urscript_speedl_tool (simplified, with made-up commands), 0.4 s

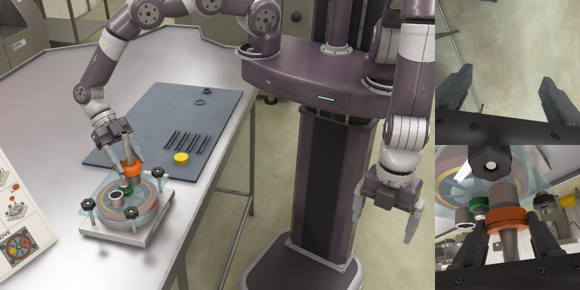R -257 685 924, 48 71 -52, 73 0 68, 55. L 313 637 631, 0 100 0, 80 0 -60, 94. Base. Camera 1630, -2 56 83, 100 3 0

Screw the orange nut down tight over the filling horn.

right: speedl(in_tool([-0.001, 0.001, 0.002, 0.89, 0.01, 0.86]), a=5)
right: rq_move(134)
left: speedl(in_tool([0.000, -0.001, 0.000, 0.00, 0.00, 0.00]), a=5)
left: rq_move(0)
set_base([0.000, 0.000, 0.000])
